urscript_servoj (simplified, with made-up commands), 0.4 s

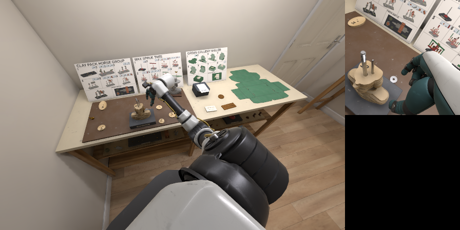R joints 21 29 100 33 -78 28, 548 -346 171, 9 32 -94, 96 -27 0, 37, tips 15 11 125, 15 82 126, 6 43 74, -10 40 66, -21 39 59. Torso joints 446. Base. Head -45 50. Camera 46 -59 694, 45 -45 -77, -71 -71 0
servoj([0.3665, 0.4989, 1.7389, 0.5708, -1.3652, 0.4874])
rq_move(157)
set_thumb([0.015, 0.011, 0.125])
set_index([0.015, 0.082, 0.126])
set_middle([0.006, 0.043, 0.074])
set_ring([-0.010, 0.040, 0.066])
set_little([-0.021, 0.039, 0.059])
set_torso([0.446])
set_base([0.000, 0.000, 0.0000])
set_head([-0.7871, 0.8714])

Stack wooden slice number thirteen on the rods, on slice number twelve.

servoj([0.2456, 0.4937, 1.8284, 0.3142, -1.3822, 0.7617])
set_base([0.000, 0.000, -0.0004])
set_head([-0.7857, 0.8716])
